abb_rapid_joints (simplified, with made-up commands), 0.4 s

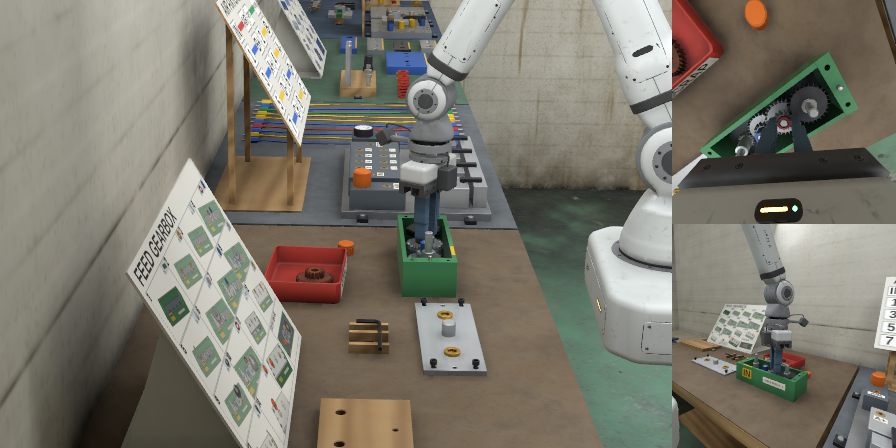R joints 13 20 132 0 28 14, 432 -89 65, 0 0 -100, -45 -89 0, 20. Torso joints 525. Base. Camera 408 1660 672, 9 -94 -33, -99 -10 1
MoveAbsJ [13.4,20.3,131.6,-0.3,28.0,13.7], v10, fine, tool0;
g_MoveTo 20.2;
Set_torso [524.6];
Set_base [0.0,0.0,0.0];

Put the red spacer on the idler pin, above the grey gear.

MoveAbsJ [13.4,19.8,131.6,-0.3,28.5,13.8], v10, fine, tool0;
g_MoveTo 29.8;
Set_base [-0.2,0.0,0.0];
